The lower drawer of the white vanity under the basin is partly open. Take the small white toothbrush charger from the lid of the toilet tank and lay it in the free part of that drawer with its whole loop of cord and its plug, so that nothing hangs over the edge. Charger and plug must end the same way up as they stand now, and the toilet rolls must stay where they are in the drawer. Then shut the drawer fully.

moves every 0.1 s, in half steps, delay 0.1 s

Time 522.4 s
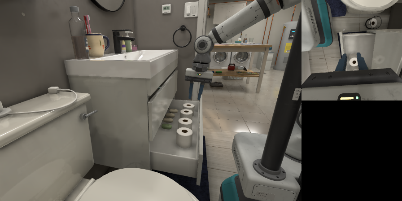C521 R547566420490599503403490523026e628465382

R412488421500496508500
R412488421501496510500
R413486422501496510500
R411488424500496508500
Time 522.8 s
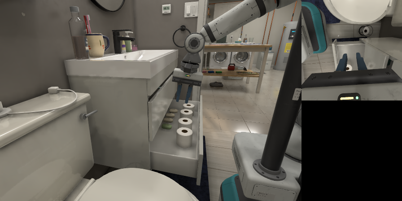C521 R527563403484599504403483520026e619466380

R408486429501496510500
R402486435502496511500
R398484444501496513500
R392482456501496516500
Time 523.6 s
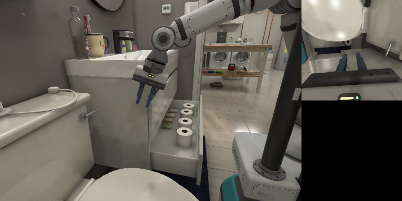C521 R488557384467594505407467514026e598473377

R380478502503496521500
R380476502503496521500
R381476503502496523500
R379476505502496523500
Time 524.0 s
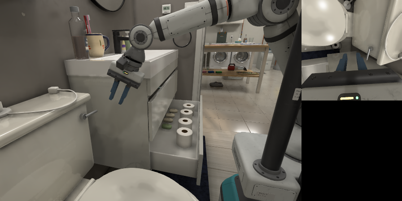C521 R461552384453588505412453511026e581484377

R384476503503496521500
R389478504503496521500
R405482503503496519500
R423486505502498514500
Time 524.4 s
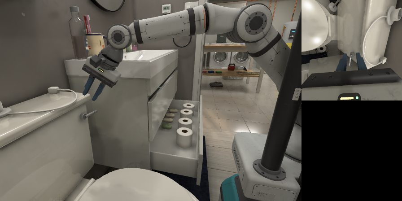C521 R440548384442581505419442508026e567496377

R450490505501498510500
R476494503
hold
hold
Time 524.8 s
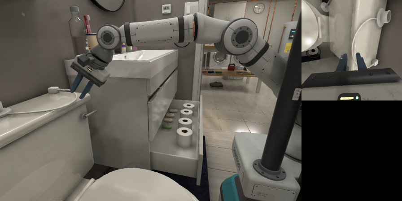C521 R433546384439579505421438507026e563501378

hold
R491510505
R483520508
R476530509
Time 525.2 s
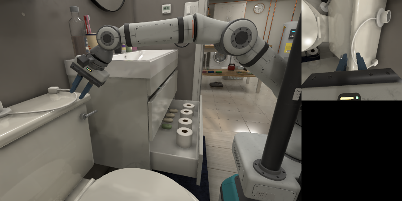C521 R432549385439579505421438507026e561504378

R477526507
R478526506
R481524503
R484520501
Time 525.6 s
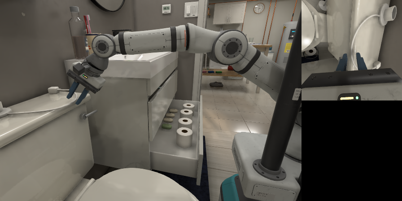C521 R427554386439579505422438507026e557510379

R487516501
R493508501
hold
hold
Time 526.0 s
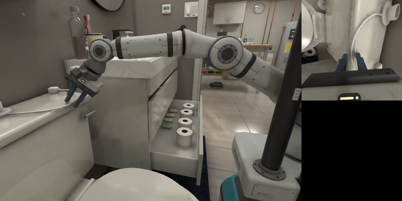C521 R426556386438579505422438507026e555512379

R500500500500500500474
hold
hold
hold
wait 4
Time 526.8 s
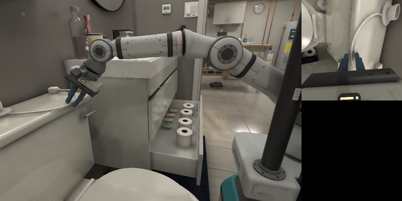C521 R426556386438579505422438507011e555512379

hold
hold
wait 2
R501496499500500500500
R501484499500500503500
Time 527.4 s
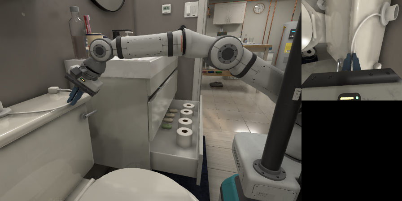C521 R426555386438578505422438507005e555512379

R500466500501498507500
R500452500501498510500
R500438500501498513500
R500428500501498516500
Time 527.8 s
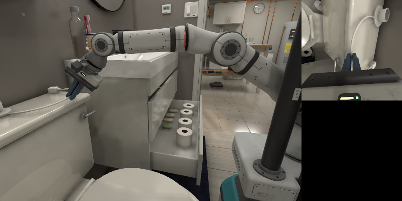C521 R426548386434575505425434506005e557509379

R500414500501496518500
R501402501500494521500
R501386501500494524500
R503378500500494527500
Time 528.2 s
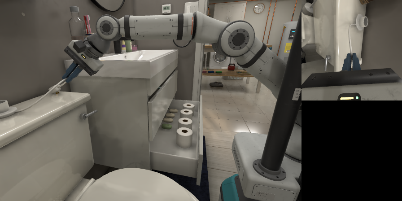C521 R426531386425566503434425503005e562503379

R501372499502496528500
R504370499502496528500
R507374499500494527500
R511382498500492524500
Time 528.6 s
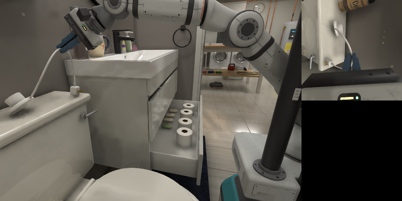C521 R426503386413549500451413501005e568495380

R520396498501490518500
R527416497502488514500
R537438499502488509500
R545458496503486503500
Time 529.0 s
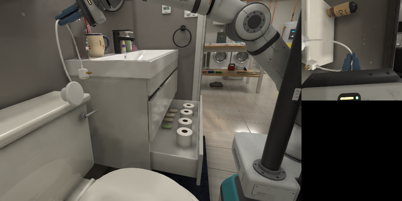C521 R430486386408540495460408497005e572492381

R554484497503484494500
R564504499503482489500
R571526498505480482500
R579546498507480475500
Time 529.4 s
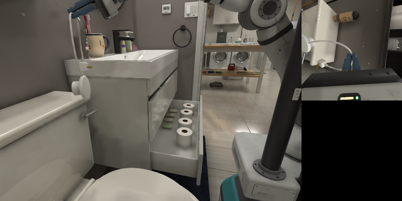C521 R441484385411544486457410490005e581484382

R586568500507478469500
R591582498509478465500
R592588500509478465500
R592590500510478464500
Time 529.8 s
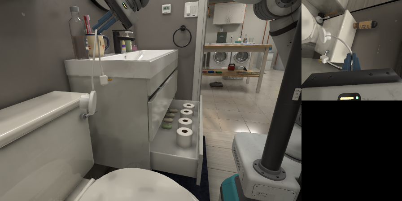C521 R459498385425562477442422478005e593477383

R593590501510478464500
R593590501509478462500
R593588504510478464500
R593586504510478464500
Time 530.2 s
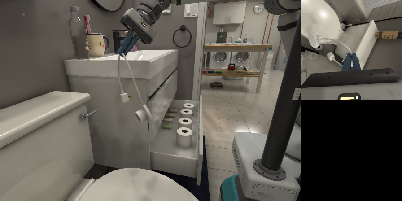C521 R477516385446579471430439464005e600473383

R592586508510478464500
R591582514511478465500
R590578521513478467500
R588574525514478468500
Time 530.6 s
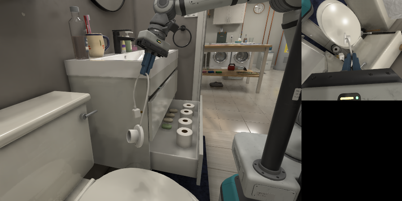C521 R498535388473592472424462447005e604471383

R585568534517476468500
R582562542518476470500
R577554554520476474500
R572546564521474475500
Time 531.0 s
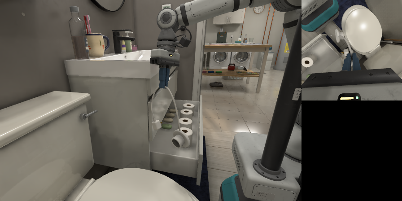C521 R515548396496598481429484431005e605471384

R566538575524474478500
R560534581525474480500
R554530586526474481500
R548528589529472484500
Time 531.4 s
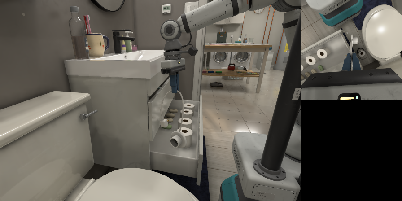C521 R526554409511599495440502420005e606471385

R541528590530472486500
R537530585530472489500
R528536578532474490500
R520540569533476492500
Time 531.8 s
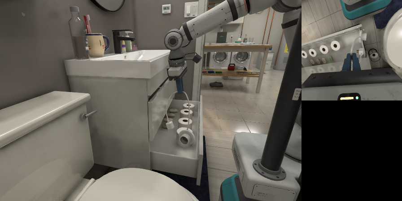C521 R535562428519596520460526412005e606471387

R512546557536476492500
R505554547537478493500
R498562534538478495500
R493570522537480496500
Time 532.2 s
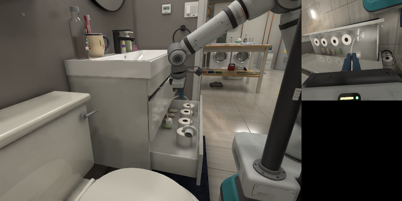C521 R537571437519589542473546415005e604472387

R490570512536482497500
R486566505533484497500
R486560499527486497500
R486554497523488498500
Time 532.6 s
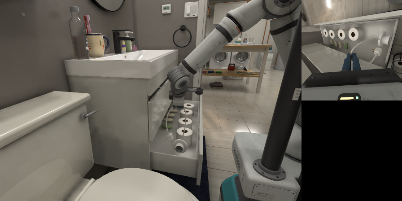C521 R535586439515575565486567427005e592477386

R489546497521490500500
R490538495518492499500
R493528495513494499500
R496520496508496500500
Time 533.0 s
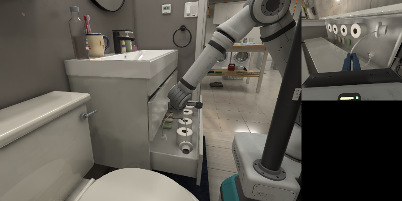C521 R533593438511567574490575434005e586481385

hold
R499502499
hold
hold
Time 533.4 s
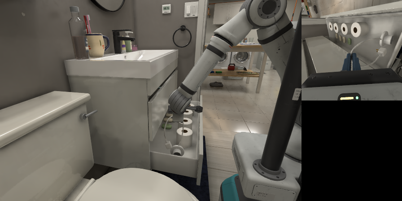C521 R533595438510565576491576436005e583483384

R500498500501500499500
hold
hold
hold
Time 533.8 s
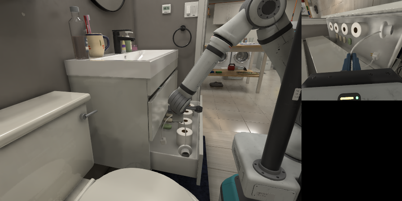C521 R533595438511564576491577436005e583483384

hold
hold
hold
hold
